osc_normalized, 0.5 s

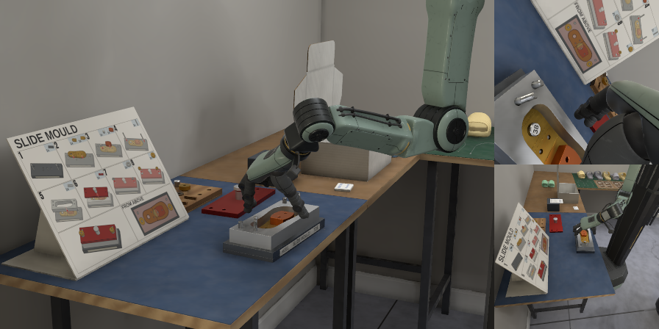R 440 102 76, -16 -38 -91, 93 -37 -1, 113, tips 20 -10 148, 31 122 150, 9 122 150, -14 49 79. Base. Camera 286 1601 545, 14 -96 -24, -99 -14 0

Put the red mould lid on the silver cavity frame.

[0.135, -0.294, 0.096, 0.002, -0.002, -0.035, -0.64, -0.006, 0.071, 0.001, -0.001, -0.061, -0.004, 0.000, -0.061, -0.001, 0.000, 0.000, 0.000, 0.000, 0.000, 0.000]
